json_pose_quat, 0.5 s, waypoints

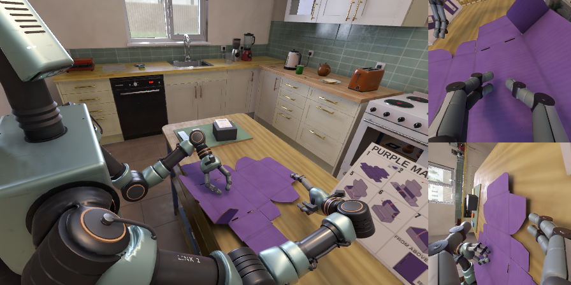R 697 -179 942, 30 84 -46, 11 -51 -85, 99, tips 0 -59 145, 12 58 147, -12 57 147. L 506 23 882, 4 -80 -60, -96 13 -24, 20, tips 0 19 145, 12 -18 147, -12 -18 147. Base. Camera 130 -461 1473, 48 71 -52, 84 -55 3
{"right": {"position": [0.697, -0.179, 0.942], "rotation": [0.495, -0.853, 0.027, -0.163], "gripper": 0.099, "thumb": [0.000, -0.059, 0.145], "index": [0.012, 0.058, 0.147], "middle": [-0.012, 0.057, 0.147]}, "left": {"position": [0.506, 0.023, 0.882], "rotation": [0.256, 0.545, -0.708, 0.368], "gripper": 0.020, "thumb": [0.000, 0.019, 0.145], "index": [0.012, -0.018, 0.147], "middle": [-0.012, -0.018, 0.147]}, "base": [0.000, 0.000, 0.000]}

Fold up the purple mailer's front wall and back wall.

{"right": {"position": [0.697, -0.183, 0.941], "rotation": [0.497, -0.852, 0.027, -0.162], "thumb": [0.000, -0.060, 0.146], "index": [0.012, 0.057, 0.147]}, "left": {"position": [0.506, 0.020, 0.883], "rotation": [0.254, 0.546, -0.709, 0.366], "thumb": [0.000, 0.019, 0.146], "middle": [-0.012, -0.019, 0.147]}, "base": [0.000, -0.025, 0.039]}
